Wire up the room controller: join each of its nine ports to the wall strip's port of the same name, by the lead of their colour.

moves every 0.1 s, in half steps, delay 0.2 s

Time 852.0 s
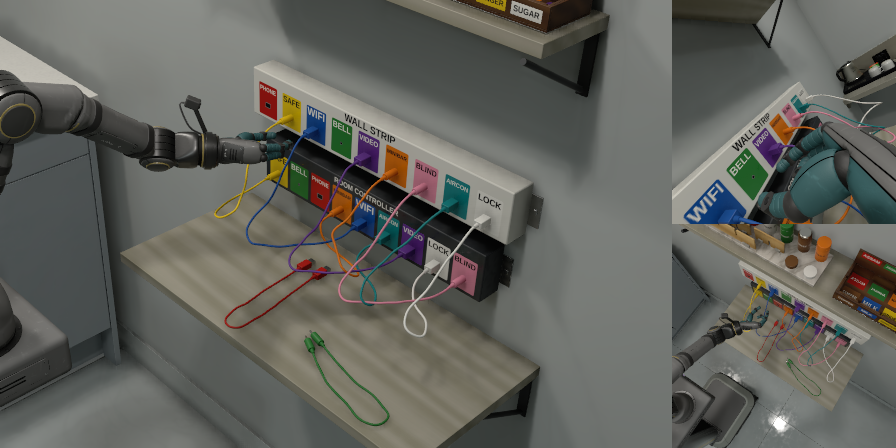C534 R481709627565514574575500434015t513520605i513559605m505536565e383662564

R509572373492464508500t500508498i501493498m500500499
R520576379490460508500t500498500i500502500
R530580387485458507500
R538584393483456508500i499504501
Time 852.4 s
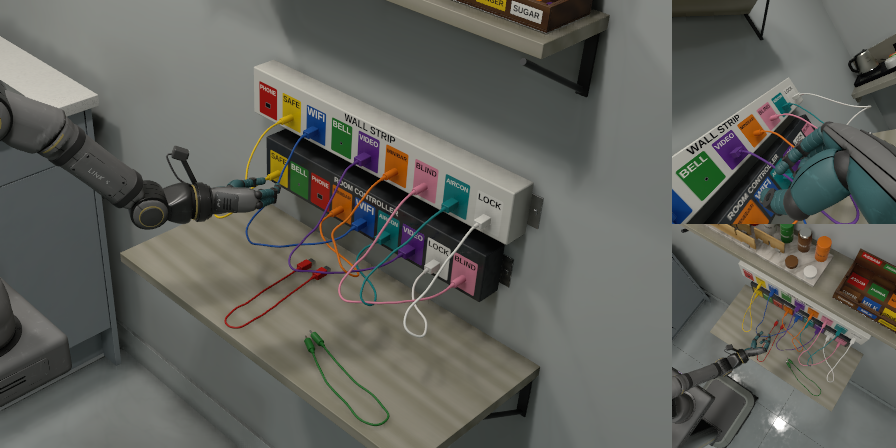C534 R479719603551517585586499449009t513524604i513555605m505537563e380660557

R545586400481456508500
R550588405479454507500
R554590410477454505500
R555592418474452504500
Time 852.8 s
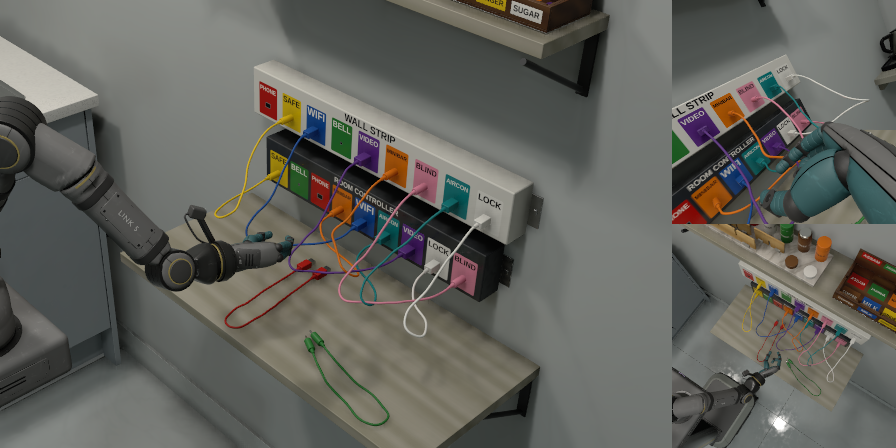C534 R485734584527526593596500472012t513522604i513557605m505537562e394667547

R557596426474452502500
R560600437475452499500
R557602452479454497500
R550602466481460496500
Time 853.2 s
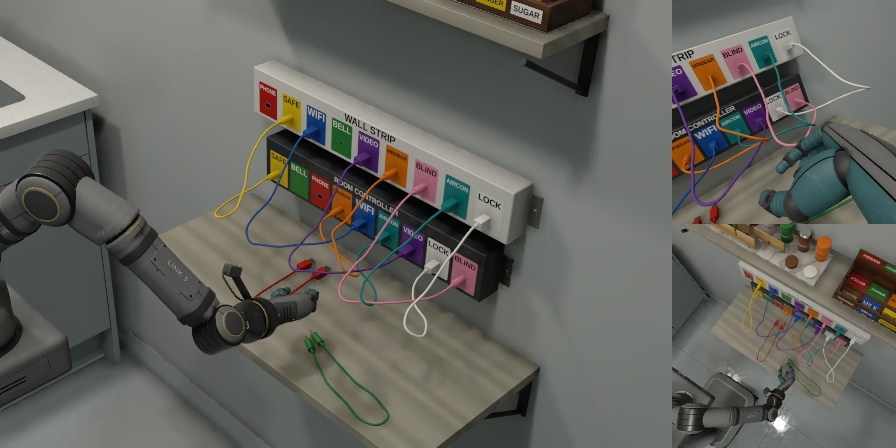C534 R494750569499540592600500501013t513522604i513557605m505537562e411683538

R537588483487472497500
R523568495491482498500
R513538501
hold
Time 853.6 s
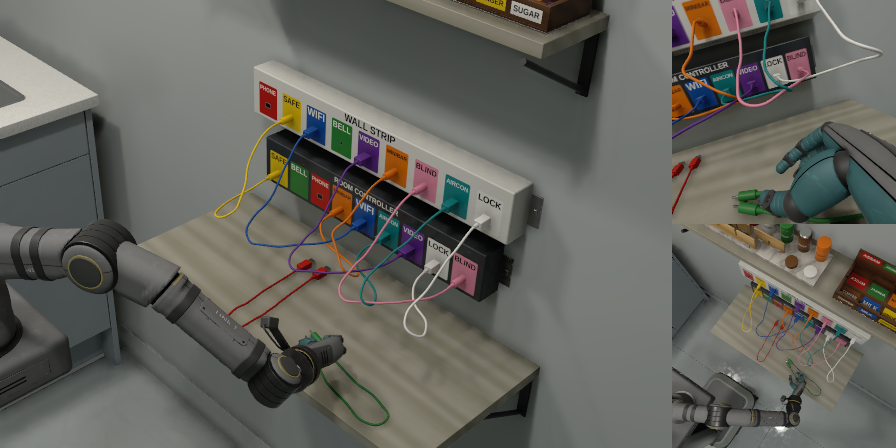C534 R502769561477550583596501526013t513522604i513557605m505537562e423710536

R502502502
hold
hold
R496502511
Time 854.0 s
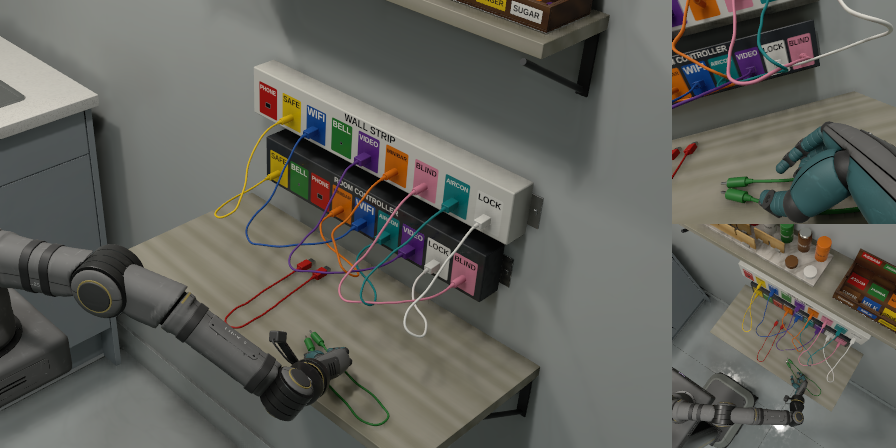C534 R503774561474552582595501530013t513522604i513557605m505537562e424718536

R493506522
R488512538500498498500
R482518547e499476506
R481526551e500480510
R482532549
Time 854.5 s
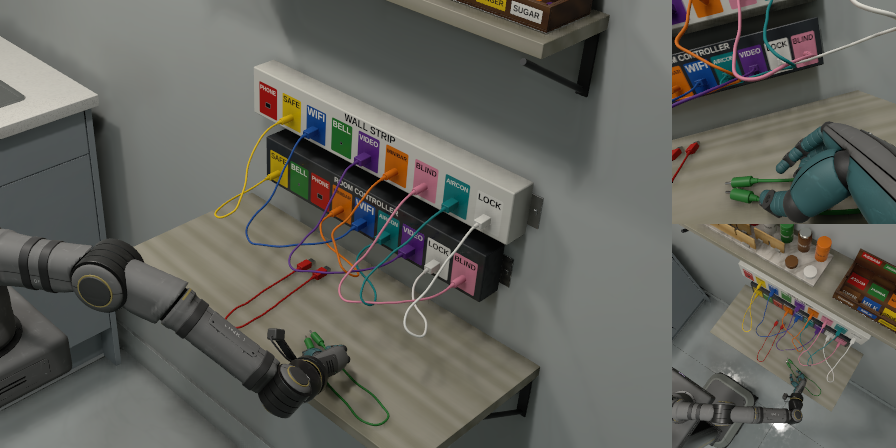C534 R502775564474552582595500530013t513522604i513557605m505537562e424716537

R487534534
R494532520
R498520511502500500500
R500510510
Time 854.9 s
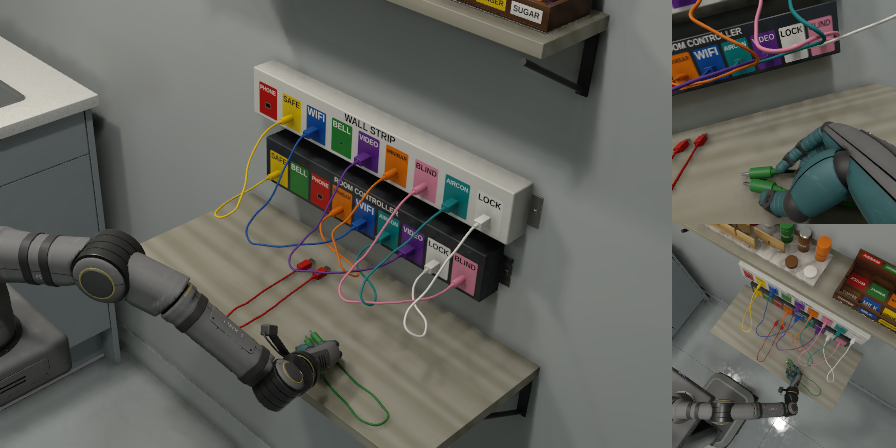C534 R499780573474552581595500531013t513522604i513557605m505537562e424714539

R501502512
R501502512
hold
Rt499500500
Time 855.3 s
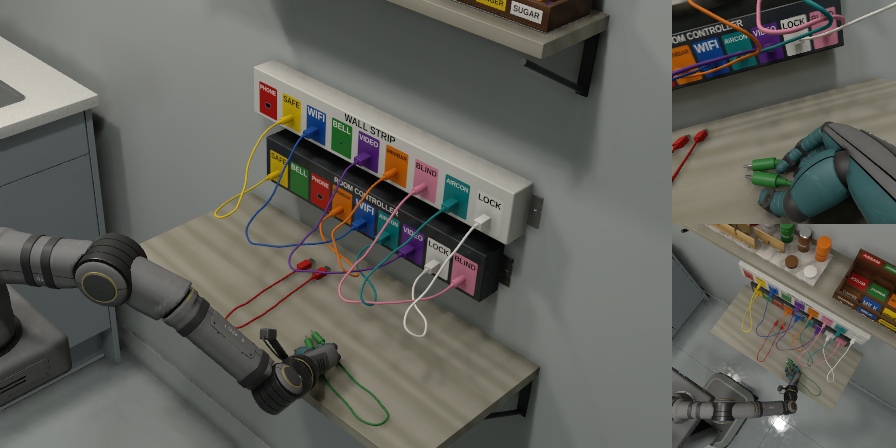C534 R499783574474551582595499531012t513522604i513557605m505537562e425716539

hold
Rt499504500i500496500
hold
hold
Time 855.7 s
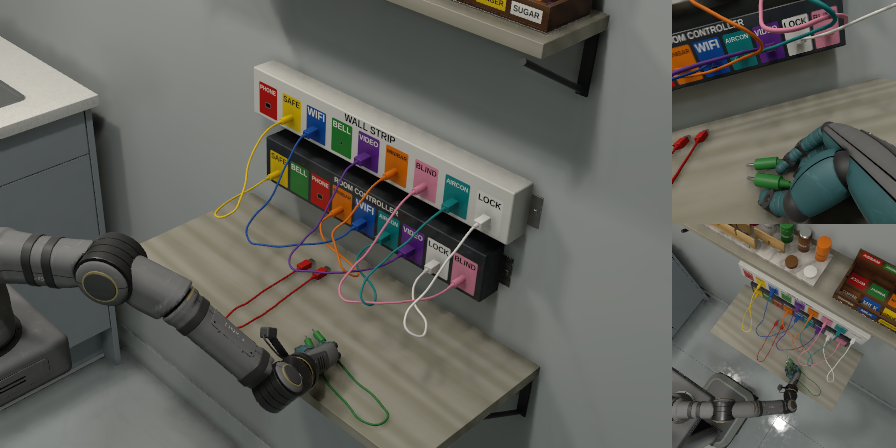C534 R499783575474551582595499530012t514522604i513557605m505537562e425716540

Rt499504500i500495500
hold
Rt499504500i500495500
Rt499504500i500495500
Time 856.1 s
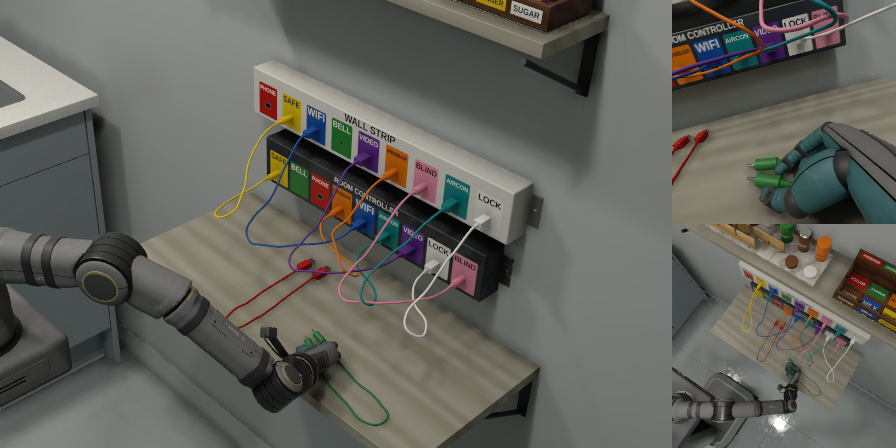C534 R499783575474551582595499530007t514525604i513553605m505537562e425716540

Rt499500500
R498502502t500503499i501495498
Rt500507497i502492496m500500498
Rt500511496i502490495m500500497
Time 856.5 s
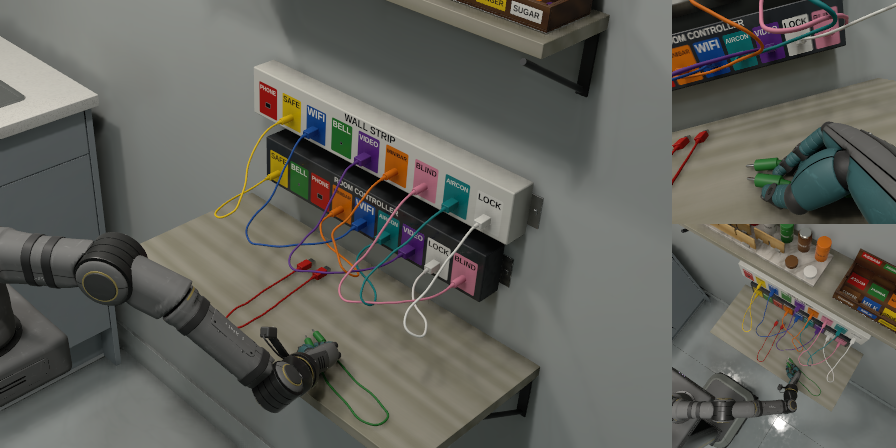C534 R499782575474551582595499530004t514527605i513550606m505537562e425716540

Ri501490497
Ri501491497m500500497
hold
Rm500500497
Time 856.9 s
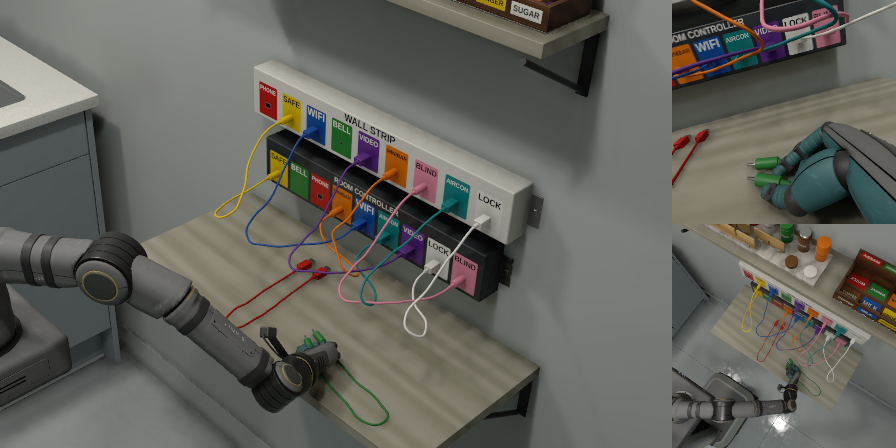C534 R499783575474551582595499531002t514528604i514549605m505537560e425715540

hold
hold
R495488503498502500500m500500498
R484474510500508500500
R467460526500518500500t500508498i501492498m500500498
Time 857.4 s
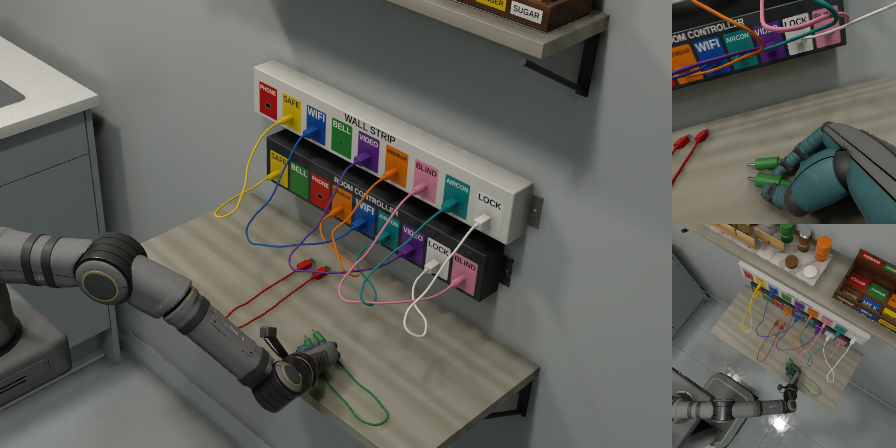C534 R499783575474551582595499530002t514528604i513549605m505537556e425715540

R449456540500528500500t501505499i501496499m500501498
R436454553498538500500t501504499m500500499
R428456561498544500500m500500501
R423458566498548502500i500496499
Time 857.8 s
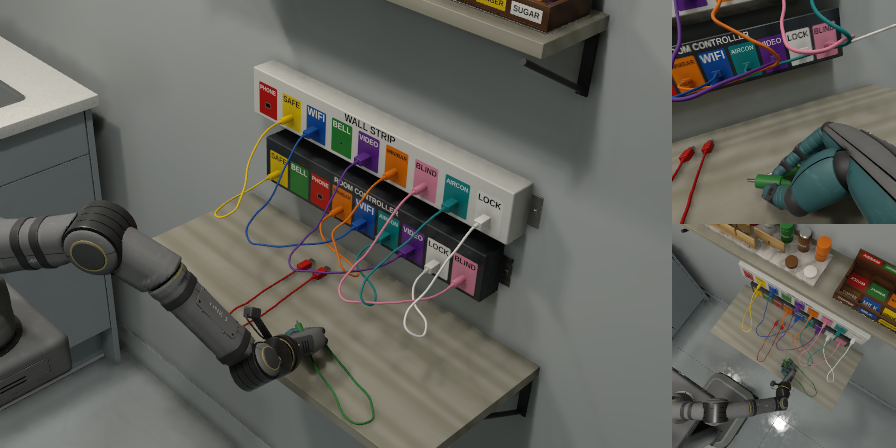C534 R493776580485551585598499518003t513528604i513549605m505537554e422702540

R421458569498548502500m500500502
R423454568498550502500
R426452566498552502500i501495498
R429446559497552503500
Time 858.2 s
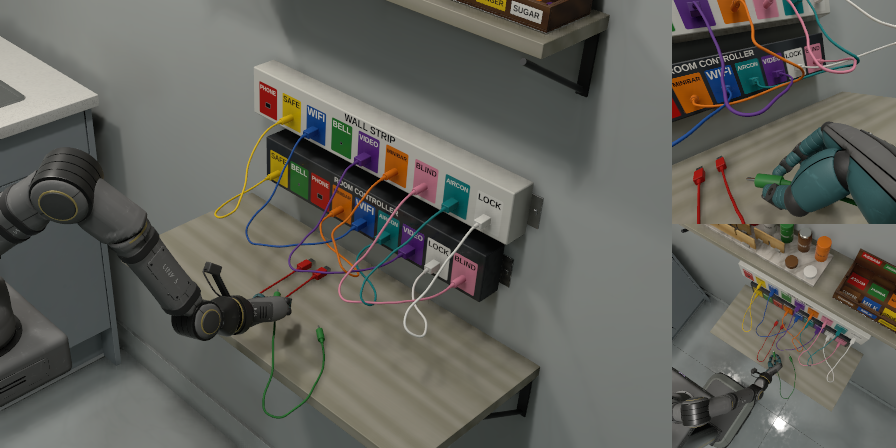C534 R481768592510552585599499489003t513528604i513550606m505537555e411682543

R430442554497552503500t501506499i501494498
R432436552497550503500t501507498i501493498m500500499
R434432552498548502500t501508498i501492498m500500498
R434428552498544502500t501509497i501491497
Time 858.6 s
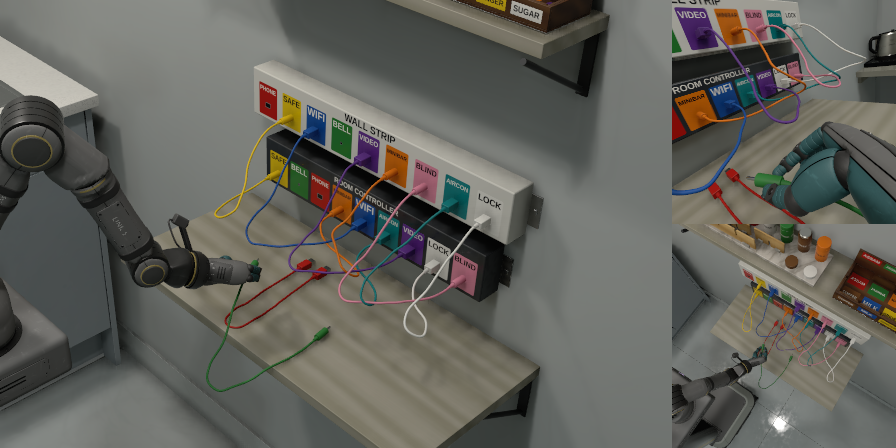C534 R469758602535554577591499459003t513528604i513549605m505537556e397668556

R434426554498540502500t501510497i501490496m500500498
R435430559498536502500
R439438567500530502500
R451456583500522502500
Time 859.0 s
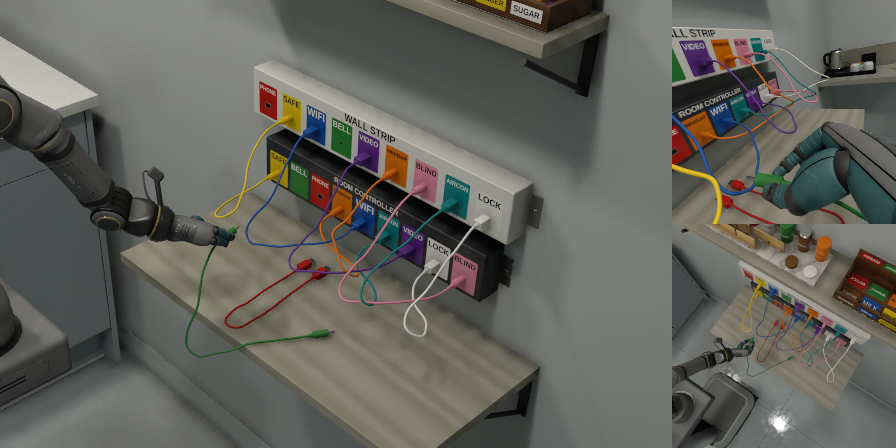C534 R458745611553555564577499436002t514528604i513549605m505537554e379660563

R469474593500514500500
R499496598502506500500t501507498i501494498m500501499
R528510596502500500500t501504499i501497499m500500501
R554518588502496498500t501505499i501496499
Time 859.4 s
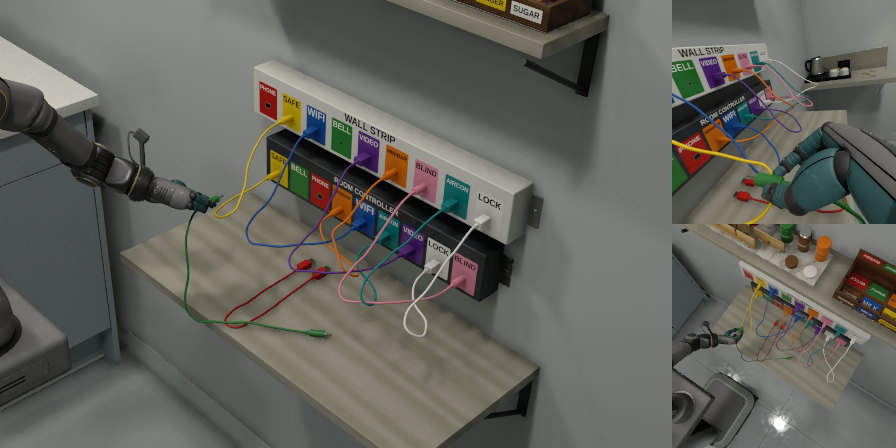C534 R450738625561555557569499427002t514528604i513549605m505537553e374660566

R572524576502496498500t501506498i501494498e578550546
R584530563t501507498i501492498e577554540
R591532551504498499500t501508497i501491497m500500499
R591534541t501509497i501490497
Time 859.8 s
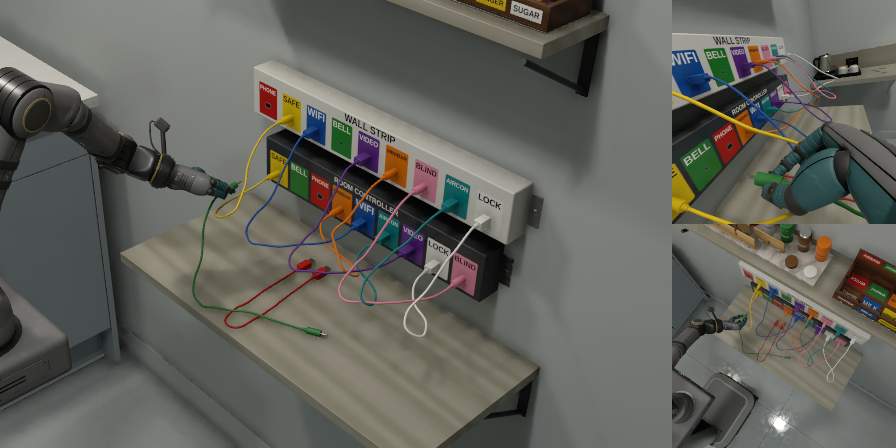C534 R459741641560555558570499428003t514528604i514550605m505537554e387666575

R585536532502498498500
R569534524
R550528513
R530518506
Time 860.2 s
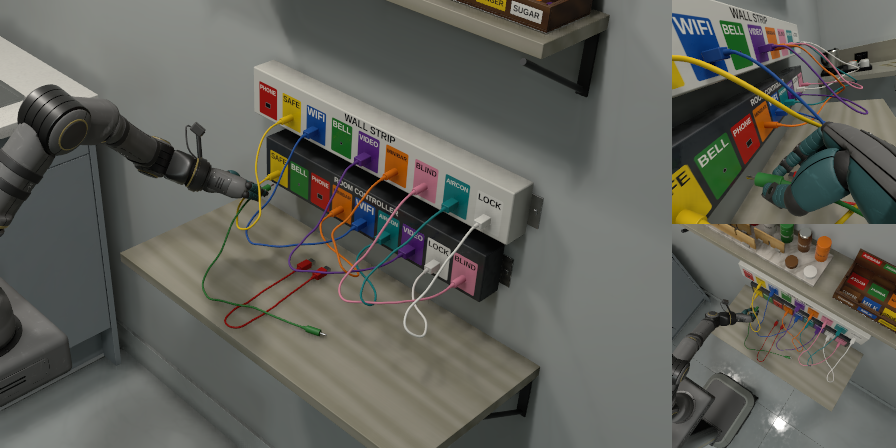C534 R474747649560554559570500429002t514529604i513549605m505537553e398676582

R515508501t501506499i501493498
Rt501503500i501496499
Rm500500502
Rt500504499
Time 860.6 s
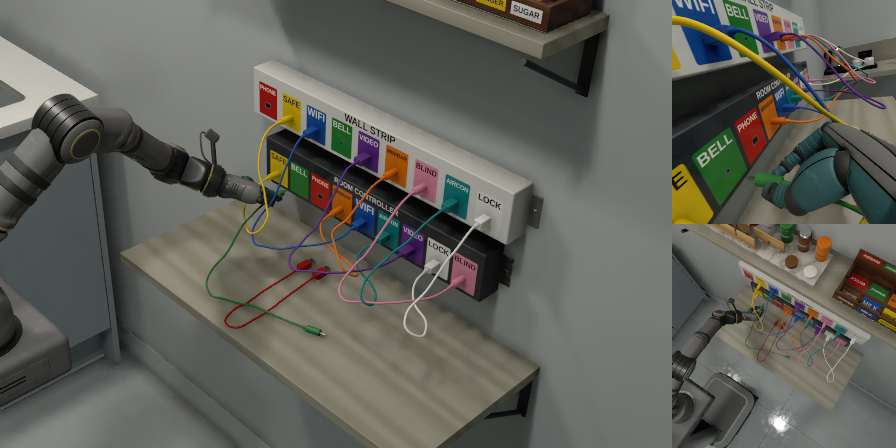C534 R479751650560553559570499429003t514528604i513549605m505537553e402681584

R502498500m500500502
R510498506498500502500
R517496513
R522496518497498505500
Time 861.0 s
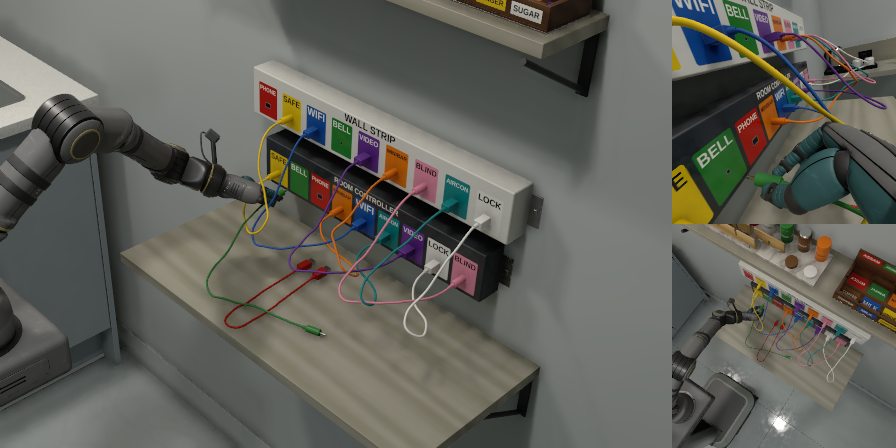C534 R479750650560553559570499429003t514528605i514549606m506537555e402681584

R522494518497498505500
R520496514
R515498511
R515500511
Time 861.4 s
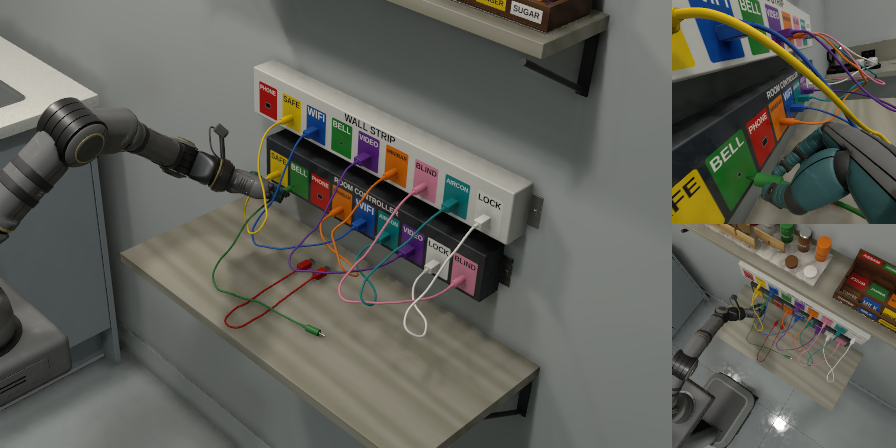C534 R483750653559556559571500429003t514528605i514549606m506537555e403683585

R515498513
hold
R505498505
Rt502505498i500495498m500500501
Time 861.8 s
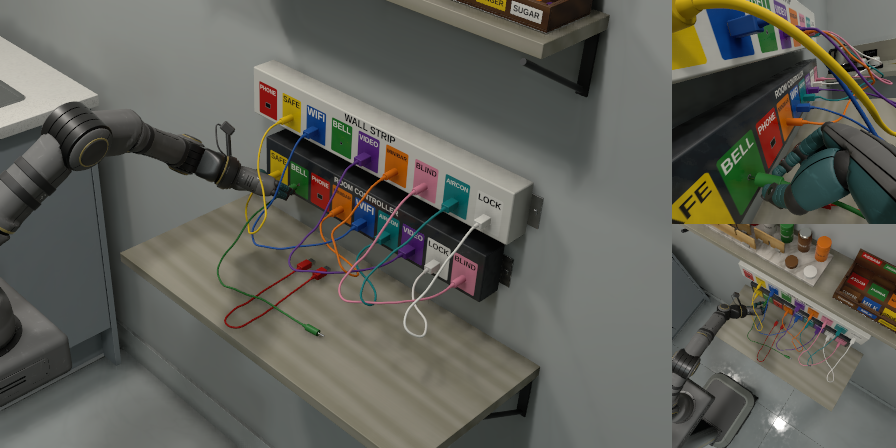C534 R485750655558556558571500429003t513528605i514549605m506537555e405686587

Rt502507498i500494498m499500500
Rt503508498i501493498m500500499
Rt503510497i502491497m500500498
R505500503500502502500t503512496i502488496
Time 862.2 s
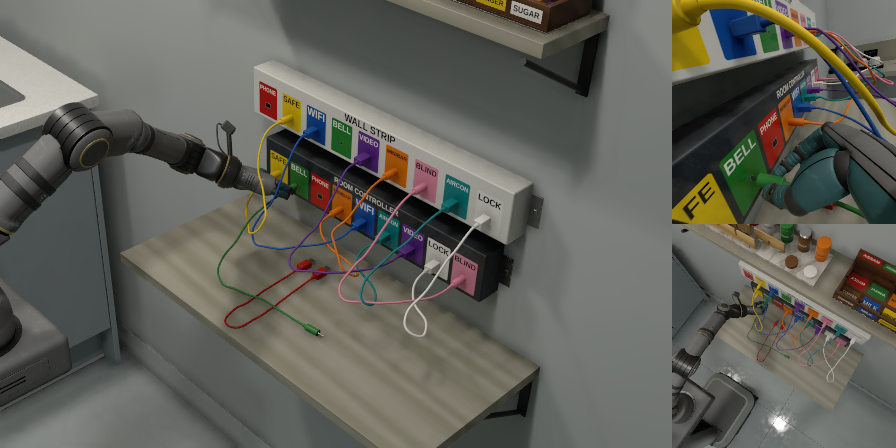C534 R485750655558556559571500429003t513528604i513549605m505537556e405686587

R508500507503502503500t502512496
R508500508t502512496i502487495m500501499
R508502508503500503500
R506502507502500502500
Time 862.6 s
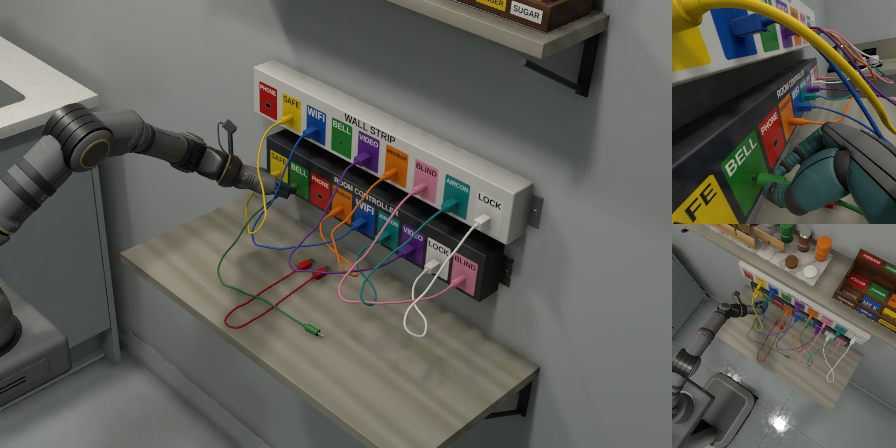C534 R486750656558557558570502429002t514529604i513549605m505537554e405687587

hold
hold
R505500505502502502500t503515495i502485494
R506500509503504503500t503516494i503483493
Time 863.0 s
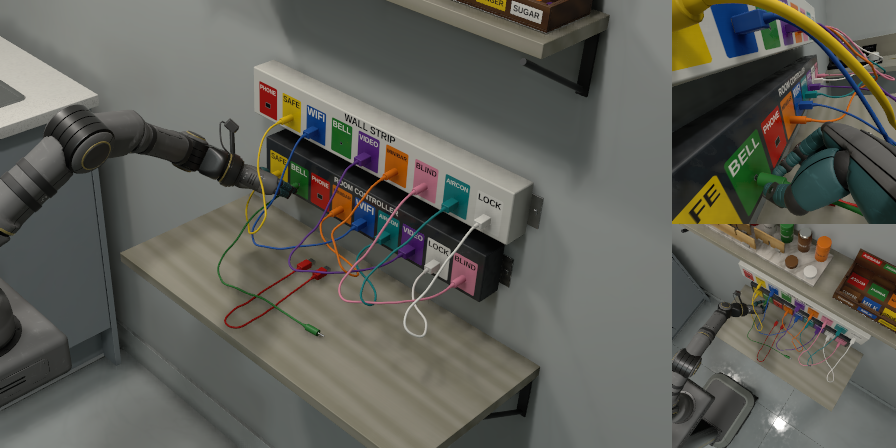C534 R486750657558557559570503429002t513529604i514549605m505538553e405687587

R507500511505506505500t503517494
R507500513505508505500
R509500514505506505500t504516494
R510500516
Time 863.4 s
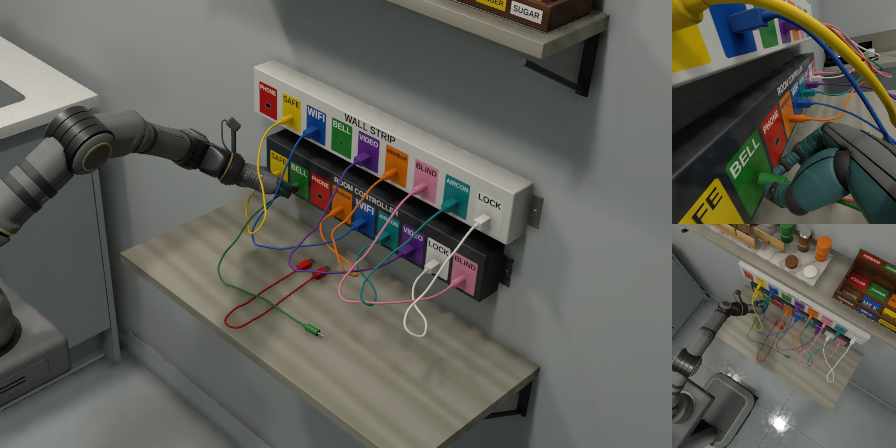C534 R486750657558557558568506427001t513530604i515549605m505538553e406688588

hold
R509502512502500500500
Rt507515494
hold
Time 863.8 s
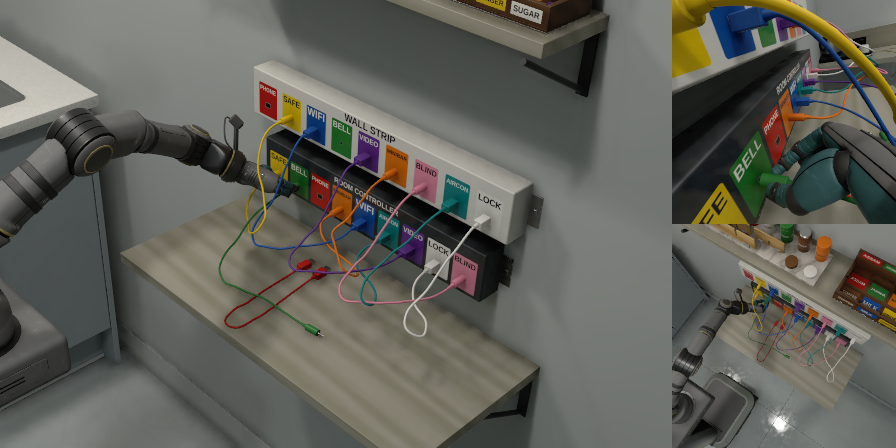C534 R487750657559557558566508425001t511531603i516549605m505538553e406689588

hold
Rt507515495
R500500502t503507498i500492497
R499500496t499500500i500501500
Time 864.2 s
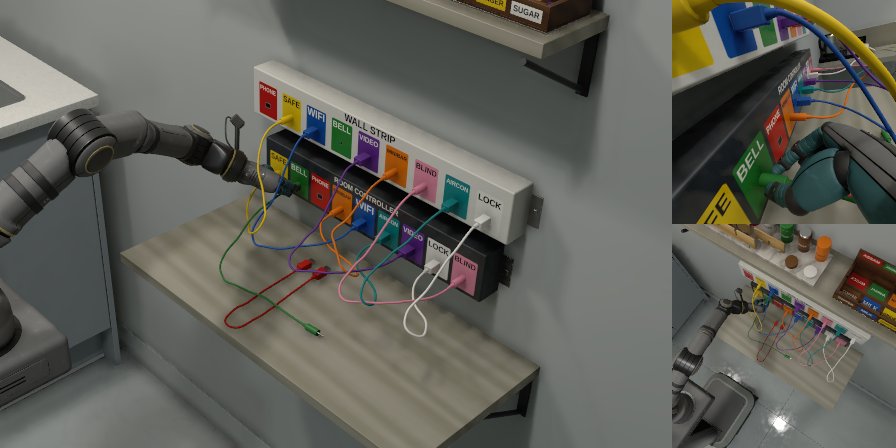C534 R487750658559556558565508425001t512530603i516549605m505538553e406690589

R499500496t500499500
R499500496t500498500i500501500
Rt500498500i500501500
Rt500497500i500503500
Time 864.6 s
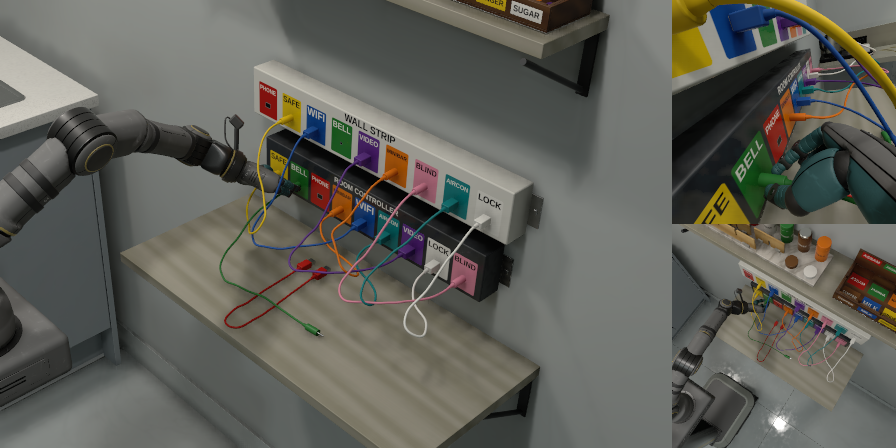C534 R487750658559556558566508425004t512529604i516551606m505538553e406689588

Rt500493500i499507500m500499504
R500498498i498506500m500498506
R490488490m500499506
R475476481502500498500t501498501i498502500m500500505
R450464468501500494500m500500504
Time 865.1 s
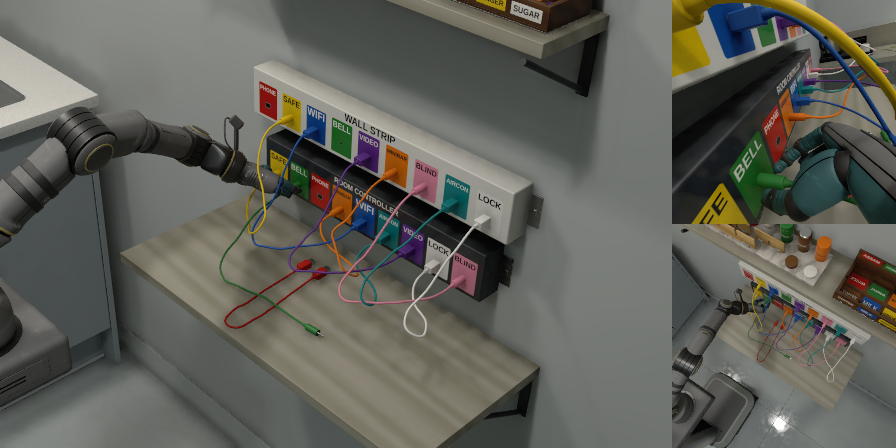C534 R487750658559556558566508425012t512523604i515557606m505537556e406689588

R427460457500500490500
R404460448499500488500
R390464440498502490500
R385470433494506493500t500499500
